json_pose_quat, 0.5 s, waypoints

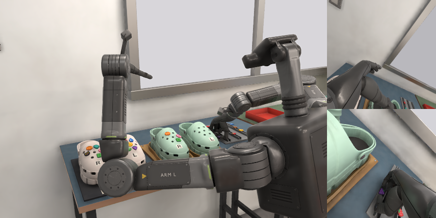R 536 -189 11, 1 0 -100, 100 -5 1, 16, tips 17 25 106, 17 69 108, 7 43 74, -10 40 66, -21 39 59. L 565 231 359, 21 -90 -38, -98 -21 -3, 96, tips 15 12 123, 21 -106 124, 4 -106 125, -13 -107 122, -28 -104 102. Base. Camera -279 761 509, 76 -58 -27, -61 -79 -3
{"right": {"position": [0.536, -0.189, 0.011], "rotation": [0.004, 0.726, 0.688, 0.006], "gripper": 0.016, "thumb": [0.017, 0.025, 0.106], "index": [0.017, 0.069, 0.108], "middle": [0.007, 0.043, 0.074], "ring": [-0.010, 0.040, 0.066], "little": [-0.021, 0.039, 0.059]}, "left": {"position": [0.565, 0.231, 0.359], "rotation": [0.339, 0.642, -0.528, 0.441], "gripper": 0.096, "thumb": [0.015, 0.012, 0.123], "index": [0.021, -0.106, 0.124], "middle": [0.004, -0.106, 0.125], "ring": [-0.013, -0.107, 0.122], "little": [-0.028, -0.104, 0.102]}, "base": [0.000, 0.000, 0.000]}

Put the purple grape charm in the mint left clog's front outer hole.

{"right": {"position": [0.535, -0.190, 0.011], "rotation": [0.009, 0.725, 0.688, 0.009], "gripper": 0.006, "thumb": [0.017, 0.030, 0.106], "index": [0.018, 0.059, 0.108], "ring": [-0.010, 0.041, 0.065]}, "left": {"position": [0.565, 0.232, 0.358], "rotation": [0.339, 0.642, -0.528, 0.440]}}
